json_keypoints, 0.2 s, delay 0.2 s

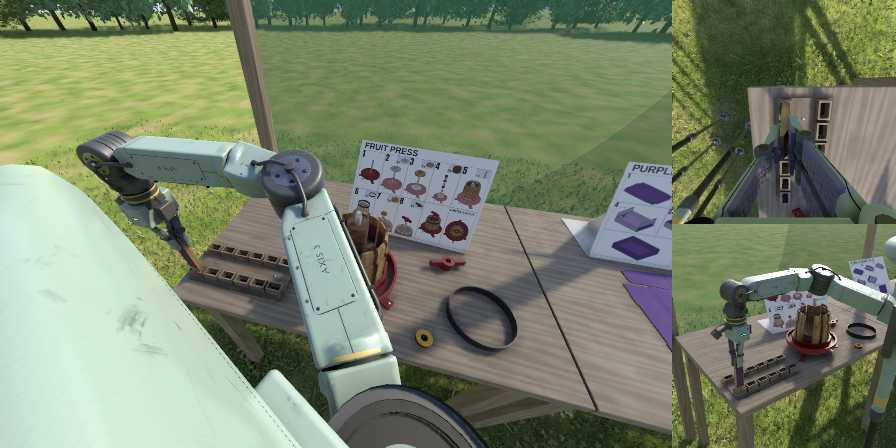R 265 619 909, 0 0 -100, 91 41 0, 7. Base. Camera 220 51 1351, 56 45 -69, 62 -78 0
{"arm": {"points": [265.6, 618.7, 1028.5, 252.8, 613.2, 908.5, 277.9, 624.4, 908.5]}, "base": [0.0, 0.0, 0.000]}

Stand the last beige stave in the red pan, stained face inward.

{"arm": {"points": [265.7, 618.7, 1046.5, 256.2, 614.7, 926.5, 274.5, 622.9, 926.4]}}
